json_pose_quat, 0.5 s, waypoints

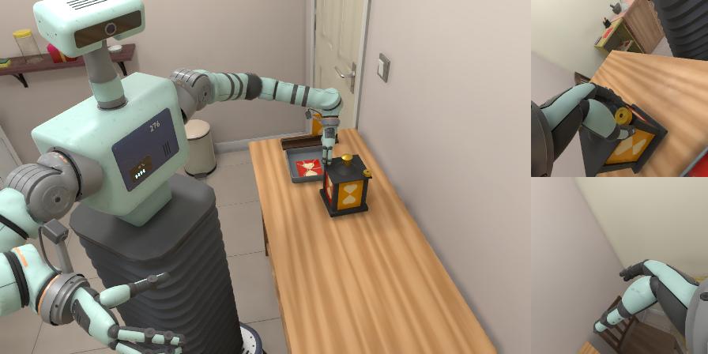R 448 -340 581, 61 74 -27, 77 -63 0, 81, tips 13 -10 103, 18 89 104, 3 90 105. L 310 544 174, -2 0 -100, -45 89 1, 33, tips 13 -17 104, 20 -62 105, 5 -62 105. Base. Camera 709 -501 1008, -41 65 -63, 87 49 -6
{"right": {"position": [0.448, -0.340, 0.581], "rotation": [0.257, -0.719, -0.342, -0.548], "gripper": 0.081, "thumb": [0.013, -0.010, 0.103], "index": [0.018, 0.089, 0.104], "middle": [0.003, 0.090, 0.105]}, "left": {"position": [0.310, 0.544, 0.174], "rotation": [0.008, 0.231, -0.973, -0.002], "gripper": 0.033, "thumb": [0.013, -0.017, 0.104], "index": [0.020, -0.062, 0.105], "middle": [0.005, -0.062, 0.105]}, "base": [0.000, 0.000, 0.000]}

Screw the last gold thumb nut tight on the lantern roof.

{"right": {"position": [0.446, -0.340, 0.582], "rotation": [0.257, -0.718, -0.342, -0.549]}, "left": {"position": [0.308, 0.545, 0.175], "rotation": [0.001, 0.643, -0.766, -0.002], "gripper": 0.034, "thumb": [0.013, -0.016, 0.104], "middle": [0.005, -0.063, 0.105]}}
